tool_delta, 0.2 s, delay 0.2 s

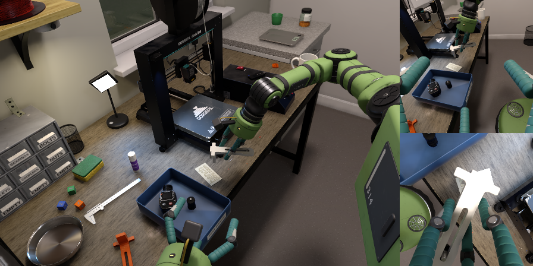R 42 626 630, -43 90 0, -72 -34 60, 37. L -24 466 289, 30 24 92, 93 -30 -22, 102. Camera 1511, -5 65 75, 100 7 0

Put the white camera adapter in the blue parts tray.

R608484537499519468489 L500500500
